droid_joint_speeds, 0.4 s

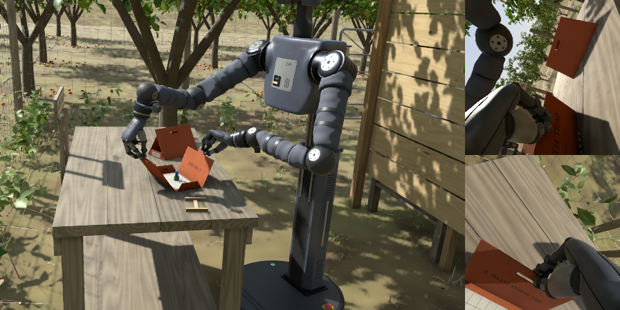R joints 54 12 -42 65 32 -91 30, 631 -117 112, -38 -2 -93, 93 0 -38, 0, tips 15 39 125, 24 52 126, 6 53 124, -10 43 57, -22 42 52. L joints 29 26 -83 116 -24 -35 24, 380 -115 96, 65 -32 -69, -5 89 -46, 0, tips 15 -41 124, 23 -50 125, 7 -50 125, -10 -41 60, -21 -40 55. Torso joints 756. Base. Camera 1237 1400 616, -52 -80 -29, -85 53 7

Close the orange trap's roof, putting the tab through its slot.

[-0.33, 0.33, -0.07, 1.03, -0.24, -0.09, 0.48, 1.00, 0.003, 0.001, 0.001, 0.000, 0.000, 0.000, 0.000, -0.003, -0.001, 0.000, 0.000, 0.000, 0.000, 0.000, 0.000, 0.19, 0.01, 0.06, -0.22, 0.14, 0.31, 0.02, 1.00, 0.000, 0.000, 0.000, 0.000, 0.000, 0.000, 0.000, 0.000, 0.000, 0.000, 0.000, 0.000, 0.000, 0.000, 0.000, -0.002, 0.000, 0.000, 0.000]
